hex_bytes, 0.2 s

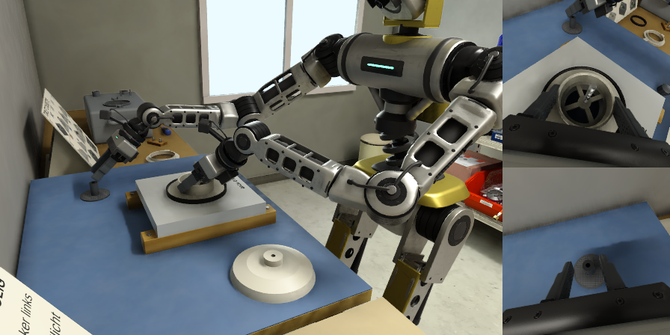R -409 392 928, -67 67 -33, -44 0 90, 44. L -128 369 827, -63 65 42, 56 1 83, 85. Base. Camera 457, 0 37 93, 100 -1 0

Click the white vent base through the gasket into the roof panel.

8008008008008008009AB7F480080C8008008004A7800800800
